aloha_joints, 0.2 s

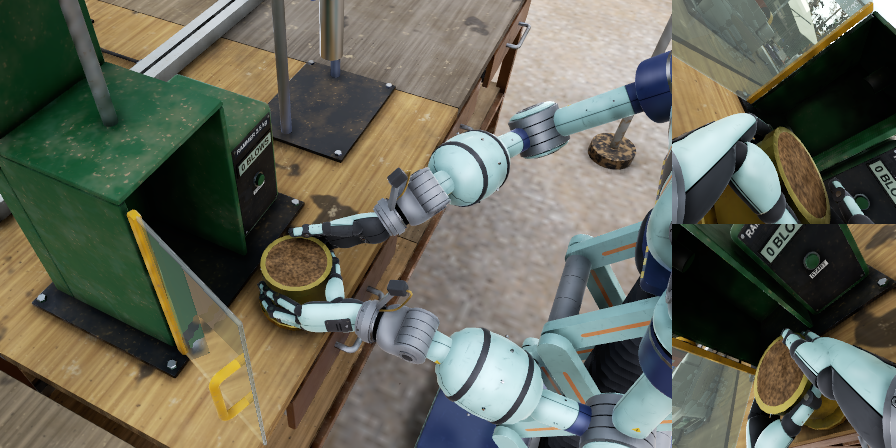R joints 45 8 -69 93 -164 40 -48, 532 221 93, 2 97 -23, 91 -12 -39, 33, tips 55 104 74, 27 146 92, 5 157 97, -16 151 90. L joints -6 0 4 115 8 -27 86, 570 221 76, 80 -59 -8, -58 -80 14, 96, tips 15 14 121, 21 -107 124, 4 -107 125, -13 -109 121. Torso joints 381. Camera 262 709 847, 29 -59 -75, -89 -45 1
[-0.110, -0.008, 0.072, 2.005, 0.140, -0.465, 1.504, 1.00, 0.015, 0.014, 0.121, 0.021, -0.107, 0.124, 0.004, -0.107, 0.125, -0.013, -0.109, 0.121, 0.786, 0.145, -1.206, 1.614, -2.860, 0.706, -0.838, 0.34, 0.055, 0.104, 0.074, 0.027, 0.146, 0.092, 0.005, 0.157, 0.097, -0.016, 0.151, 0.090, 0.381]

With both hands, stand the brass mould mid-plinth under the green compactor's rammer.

[-0.086, -0.033, 0.055, 1.986, 0.105, -0.472, 1.516, 0.94, 0.016, -0.015, 0.125, 0.020, -0.087, 0.128, 0.004, -0.093, 0.126, -0.013, -0.103, 0.123, 0.771, 0.122, -1.211, 1.623, -2.873, 0.710, -0.829, 0.19, 0.055, 0.104, 0.074, 0.027, 0.142, 0.098, 0.004, 0.155, 0.100, -0.018, 0.144, 0.099, 0.381]
